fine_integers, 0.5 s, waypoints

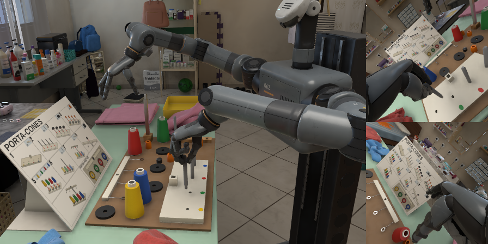R 600 -296 272, 0 0 -100, 100 0 0, 96, tips 17 -13 122, 29 106 123, 6 107 125, -18 107 121. L 476 69 161, 6 -4 -100, -84 54 -7, 2, tips 17 -39 123, 25 -58 124, 6 -56 124, -13 -42 57. Camera 749 888 623, -29 -88 -37, -95 32 -3
59981,-29626,27173,-22210,-22215,-11,9600,1685,-1272,12193,2906,10598,12349,560,10701,12461,-1797,10681,12108,47561,6866,16104,-14836,27283,-955,192,1680,-3862,12304,2453,-5839,12440,560,-5570,12406,-1349,-4217,5697

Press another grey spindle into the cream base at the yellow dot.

59989,-29642,27169,-22204,-22225,-5,9600,1682,-1267,12194,2905,10594,12350,560,10698,12462,-1797,10677,12109,49725,12952,13916,-15890,26661,-821,28,1803,-5105,11848,2357,-5184,12227,560,-4923,12116,-1325,-4138,5739
